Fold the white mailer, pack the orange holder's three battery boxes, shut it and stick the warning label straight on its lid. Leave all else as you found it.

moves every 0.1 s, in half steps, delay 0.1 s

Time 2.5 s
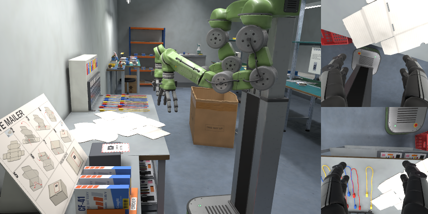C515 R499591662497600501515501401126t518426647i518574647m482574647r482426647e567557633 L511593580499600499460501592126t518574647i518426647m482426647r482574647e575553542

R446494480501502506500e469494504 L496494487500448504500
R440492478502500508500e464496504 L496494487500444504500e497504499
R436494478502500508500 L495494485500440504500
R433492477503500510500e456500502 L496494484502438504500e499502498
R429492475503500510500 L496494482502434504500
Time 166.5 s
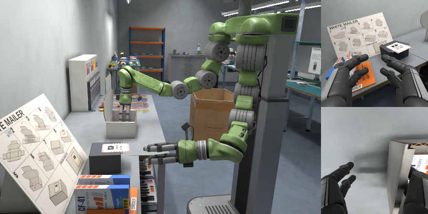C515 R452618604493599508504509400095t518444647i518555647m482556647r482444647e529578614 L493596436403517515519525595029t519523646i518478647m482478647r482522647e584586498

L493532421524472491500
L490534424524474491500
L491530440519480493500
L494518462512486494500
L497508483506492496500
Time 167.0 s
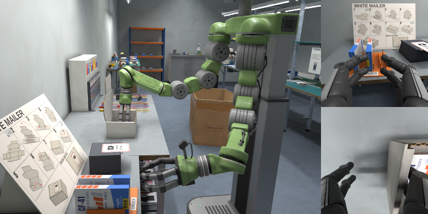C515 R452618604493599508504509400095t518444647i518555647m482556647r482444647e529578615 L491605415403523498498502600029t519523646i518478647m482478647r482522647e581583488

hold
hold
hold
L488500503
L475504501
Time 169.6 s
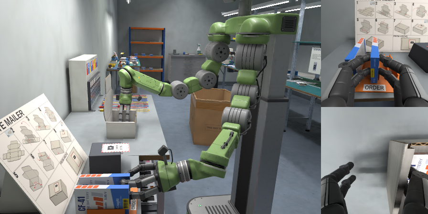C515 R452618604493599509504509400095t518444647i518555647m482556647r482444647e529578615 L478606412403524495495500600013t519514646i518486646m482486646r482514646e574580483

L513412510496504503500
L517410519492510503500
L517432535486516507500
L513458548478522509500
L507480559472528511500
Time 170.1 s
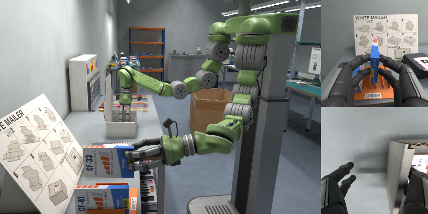C515 R452618604493599508504509400095t518444647i518555647m482556647r482444647e529578615 L481586417402521501502508600012t519514646i518486646m482486646r482514646e576578486

L506486567468532511500
L506490576465538514500
L505488582459542516500
L505490587457542515500
L504492588459542516500
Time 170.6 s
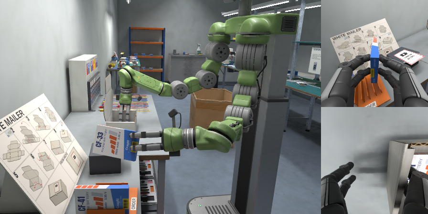C515 R452618604493599508504509400095t518444647i518555647m482556647r482444647e529578615 L482582434404515523527537589012t519514646i518486646m482486646r482514646e577580489

L504490588459544516500
L504490588459544516500
L504488588457544515500
L503488588457542515500
L501488591459542516500
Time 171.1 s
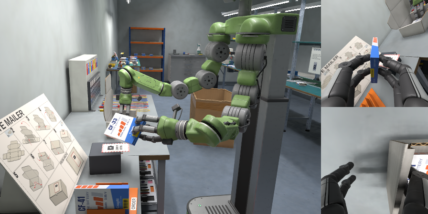C515 R452618604493599509504509400095t518444647i518555647m482556647r482444647e529578614 L483580457416517551547570554012t519514646i518486646m482486646r482514646e575581491

L498488597459544516500
L493486603457544515500
L489486608457544515500
L483488616460542514500
L477488624462540515500
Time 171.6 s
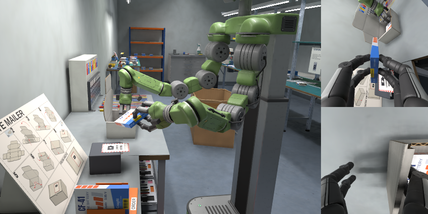C515 R452618604493599509504509400095t518444647i518555647m482556647r482444647e529578614 L483578483436531570547588505012t519514646i518486646m482486646r482514646e570580496

L469486627465538514500
L465486625466536511500
L460486625468532511500
L459488624470530512500
L459488624471530510500
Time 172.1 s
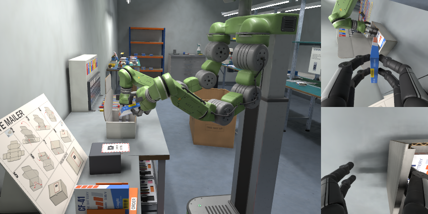C515 R452618604493599509504509400095t518444647i518555647m482556647r482444647e529578614 L474575515455549575532587462012t519514646i518486646m482486646r482514646e561578506

L461488623471530510500
L461488623471530510500
L463488615472528511500
L473490589478520509500
L482492560486514507500
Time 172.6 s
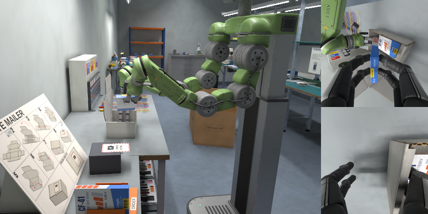C515 R452618604493599508504509400095t518444647i518555647m482556647r482444647e529578614 L464573547470565570510575434012t519514646i518486646m482486646r482514646e547572518

L493496530
L500498509499502502500
hold
hold
hold
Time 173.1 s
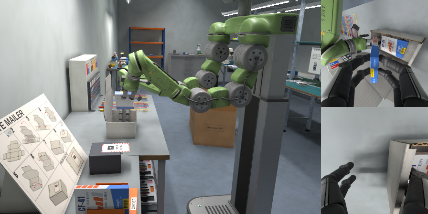C515 R452618604493599508504509400095t518444647i518555647m482556647r482444647e529578615 L461573555473569567503570429012t519514646i518486646m482486646r482514646e544570522

hold
L503498499
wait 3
R504486502495500502500 L498512504
R504476502490498502500 L494530508502500501500
R501482503491498500500 L489554515504500500500
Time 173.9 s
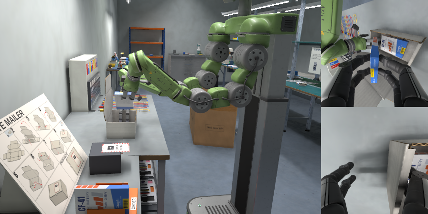C515 R452617604493599507504507400095t518444647i518555647m482556647r482444647e529578615 L461574555473569567503570429012t519514646i518486646m482486646r482514646e544571522

L484572519504500500500
R502498501 L484574519504500500500
L488562516505498503500
L495548511505498503500
L500536509504500502500
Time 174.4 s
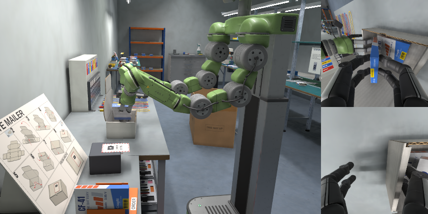C515 R452615604493600503505503400095t518444647i518555647m482556647r482444647e529577616 L457591560473566570503573432012t519514646i518486646m482486646r482514646e546578523

L504524506504500500500
L503516504
hold
hold
hold
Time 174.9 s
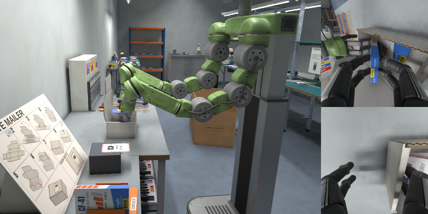C515 R452615604493600503505503400095t518444647i518555647m482556647r482444647e529577616 L457597561472564572503575434012t519514646i518486646m482486646r482514646e547581524

L501498507488504497500t500490496i500515494m500513495r500485494
L500500513477506493500t500496499i500505499m500505499r500495499
L499504515473508492500t500501500i500499500m500499500r500501500
Ri500502500 L500512513472508489500t500501500m500498500
Ri500503500 L499516515472508489500t500502499i500498500m500498500r500501499
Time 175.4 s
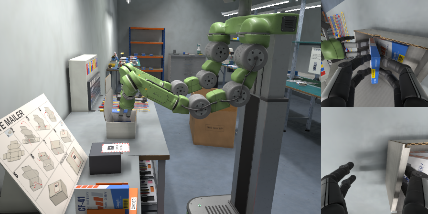C515 R452615604493600503505504400094t518444647i518554647m482555647r482444647e529577616 L457597562477573564504567426015t519515647i518485646m482486646r482516647e543577526

L499516515472506489500t500502499i500498499m500497500r500501499
Ri500503500 L499520515474506490500t500505500i500494500m500494501r500504500
L500524513474506490500t500512500i500488500m500489501r500511500
L501530507474504490500t500515500i500483500m500484500r500518499
Ri500502499 L501534503472504489500t500518500i500482500m500482500r500519499
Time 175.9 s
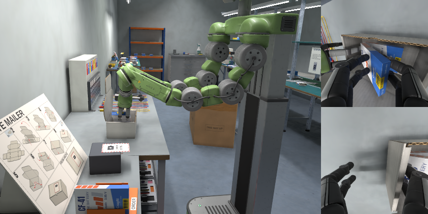C515 R452615604493600503505503400096t518444647i518556647m482556647r482444647e529577616 L456603566489588546504546412028t519522646i518478646m482479647r482522647e537571532

L502536501472504489500t500520500i500482500m500481500r500518500
Ri500499500 L502534501474504490500t500524499i500482500m500481500r500517500
L502524496478502494500t500526498i500482500m500480500r500517501
L503510495483500499500t500520498i500484500m500482500r500514500
L503502493t500512498i500487499m500486499
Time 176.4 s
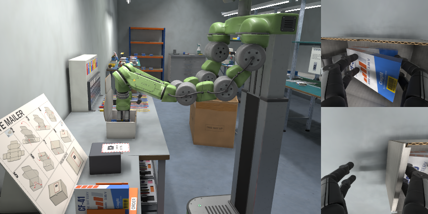C515 R452615604493600503505503400097t518444647i518557647m482556647r482444647e529577616 L456613565499597525504525403090t519557646i518451647m482451647r482549647e532567538

L502496492t500498501i500495500m500495500
L502488492t500492502m500501500r500502500
L503476495i500502500r500501500
L503456499
L504442502t500498500
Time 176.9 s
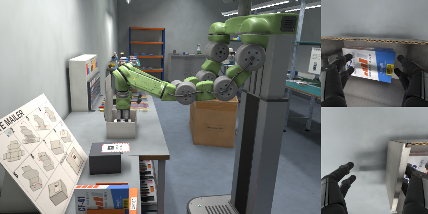C515 R452615604493600503505503400096t518444647i518556647m482556647r482444647e529577616 L456611563499598521505521402103t519560646i518441647m482441647r482558647e532566539

L503454504
hold
hold
hold
hold
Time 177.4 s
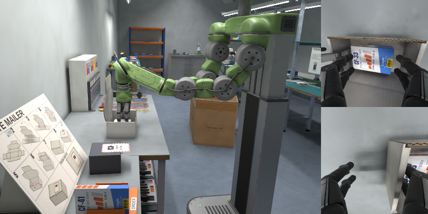C515 R452615604493600503505503400096t518444647i518556647m482556647r482444647e529577616 L456603564499598521505521402100t519558646i518442646m482442647r482558647e531561539

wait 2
L505498498
hold
L503498499
hold
L503496499t500498500i500503500m500502500r500497500
L504482500t500493500i500509500m500508500r500492500
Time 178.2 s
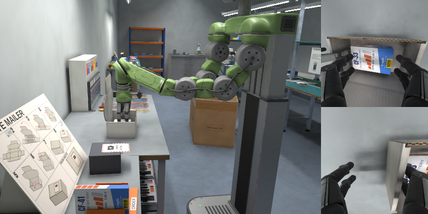C515 R452615604493600503505503400096t518444647i518556647m482556647r482444647e529577616 L456603564499598521505521402100t519558646i518442646m482442647r482558647e531561539

L508462497t500489500i500513500m500512500r500488500
L516438485506494501500t500490500i500513500m500512500r500488500
L524430467513488502500t500493500i500512500m500512500r500488500e516482472
L529446443522482504500t500496500i500512500m500512500r500488500e526506450
L532470422533474505500t500496500i500512500m500512500r500488500e540526435
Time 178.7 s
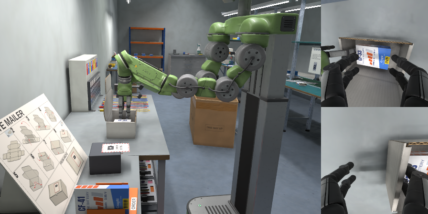C515 R452615604493600503505503400096t518444647i518556647m482556647r482444647e529577616 L459592561497597525509525404073t519546646i518457646m482455647r482545647e533557536

Re498500499 L536486402542468505500t500494500i500512500m500512500r500488500e557536423
L539490390546464506500t500491500i500512500m500512500r500488500
L542492389548464507500t500488500i500510500m500512500r500489500
L541492391548462507500t500488500i500505500m500505500r500495500
L540492393548462507500t500488500i500503500m500504500r500495500
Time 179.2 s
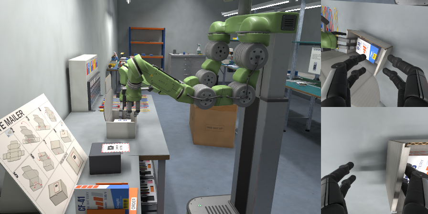C515 R452615604493600503505503400096t518444647i518556647m482556647r482444647e529577616 L467586537480581554531558425045t519535646i518474646m482473647r482527647e549567518

L541494391546462506500t500499500i500504499m500505499r500495499
L540496393547462504500t500496499i500511497m500512497r500488497
L538498392547462504500t500497500i500501500m500501500r500499500
L537502394546460502500t500495499i500503499m500504499r500496499
L535504395543460498500t500500501i500495502m500495502r500505502
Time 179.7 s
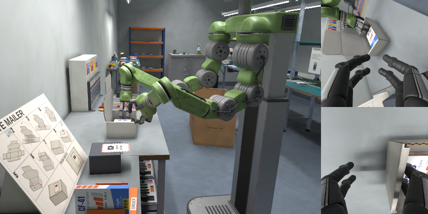C515 R452615604493600503505503400096t518444647i518556647m482556647r482444647e529577616 L477584508453552571546584471026t519525646i518483645m482483645r482517645e566575506

L532508396542460496500t500499501m500496501r500504501
L530510395543458494500
L527514397542458491500
L526514399543458489500
L526516399542458487500
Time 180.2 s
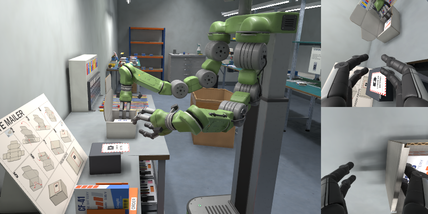C515 R452615604493600503505503400096t518444647i518556647m482556647r482444647e529577616 L484586479428527564551582523029t519523647i518478647m482478647r482522647e575579500

L524516398540458486500
L524516398540458486500
L523514400542458487500
L521514404540460486500
L521514410535462486500
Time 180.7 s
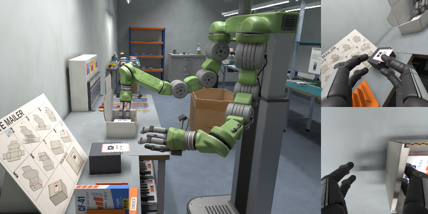C515 R452615604493600503505503400096t518444647i518556647m482556647r482444647e529577616 L490590451410515541542558570029t519522647i518478647m482477647r482522647e580580495

L515512421532466489500
L510512432529470490500
L508514433525472490500
L505520429525474490500
L498524424524474491500
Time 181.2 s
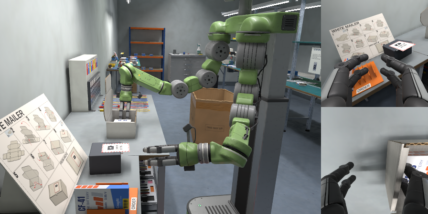C515 R452615604493600503505503400096t518444647i518556647m482556647r482444647e529577616 L494594429403516518522530593029t519522647i518478647m482477647r482522647e582578489

L494528420524474491500
L491534416525474490500
L488534417525474490500
L489526435518480491500
L493518459510486494500
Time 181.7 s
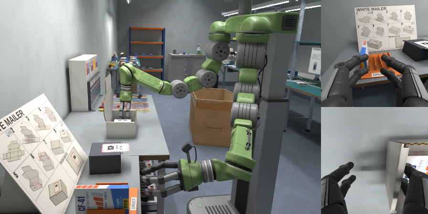C515 R452615604493600503505504400096t518444647i518556647m482556647r482444647e529577616 L492603406402521500501505600029t519522647i518478647m482477647r482522647e579573477

L495508482504492495500
hold
hold
hold
hold
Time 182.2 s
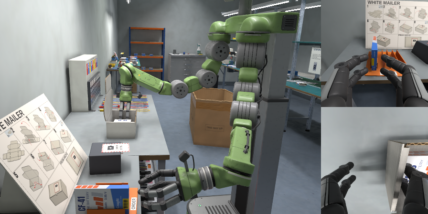C515 R452615604493600503505503400096t518444647i518556647m482556647r482444647e529577616 L491606400403525495495500600029t519522647i518478647m482477647r482522647e577571474

hold
L500496504
hold
L500496504
hold
L501496503
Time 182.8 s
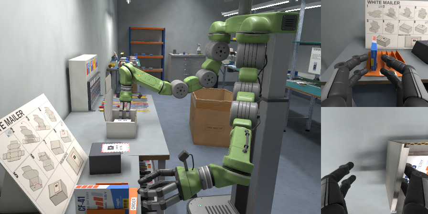C515 R452615604493600503505504400096t518444647i518556647m482556647r482444647e529577616 L491606400403525495495500600029t519522647i518478647m482477647r482522647e577572474

hold
L497498501
L485504499
L472508498
L462512495
L461508495
